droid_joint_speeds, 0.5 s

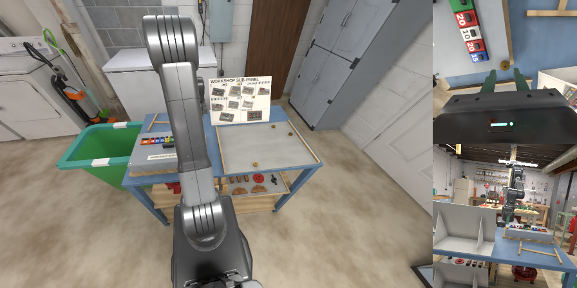R joints -3 37 84 0 60 100, 566 -41 130, 0 0 -100, 99 -13 0, 38. Torso joints 457. Camera -90 -14 667, 66 -12 -74, -18 -98 0

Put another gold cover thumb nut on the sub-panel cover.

[0.41, 0.00, -0.05, 0.00, 0.04, -0.87, 0.65, 0.000]
